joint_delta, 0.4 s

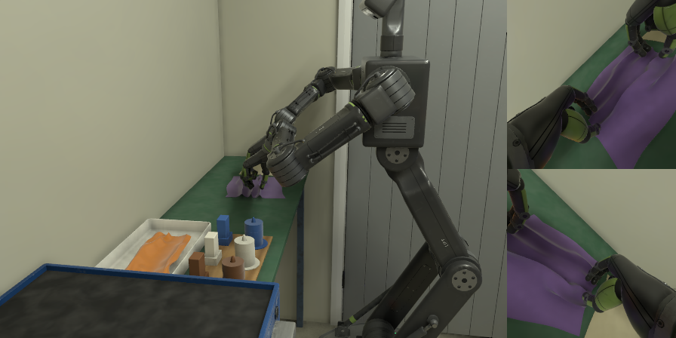R joints 83 60 -112 115 34 -50 75, 466 -239 36, -1 0 -100, 99 11 -1, 22, tips 15 28 124, 24 65 125, 7 66 125, -10 40 66, -22 39 59. L joints 54 14 -80 104 20 -87 74, 441 -48 39, 0 -1 -100, -99 16 0, 22, tips 15 -29 124, 23 -66 125, 6 -66 125, -10 -40 66, -22 -39 59. Torso joints 479. Base. Camera 165 1433 532, 18 -94 -28, -98 -18 -2

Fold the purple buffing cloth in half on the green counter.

R495498500498494501504501t500499500i500500500m500500500r500500500l500500499 L496502486508493498515501t500500500i500500500m500500500r499500500l500500500 B500500500
